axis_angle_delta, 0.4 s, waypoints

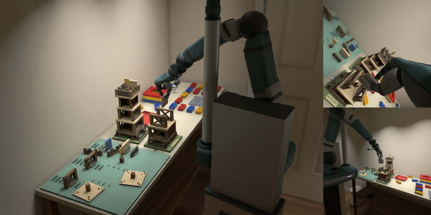R 130 515 284, 25 7 -96, -19 98 3, 0, tips 15 37 124, 16 56 125, 7 45 63. Base. Camera -1042 -349 931, 72 54 -44, 59 -81 -3

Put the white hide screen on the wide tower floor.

position: 2.7 0.0 -4.1; rotation: -0.87 -0.06 -0.49 3.5; thumb: 0.1 0.8 -0.2; index: 0.1 -0.8 -0.3; middle: 0.0 0.0 0.0
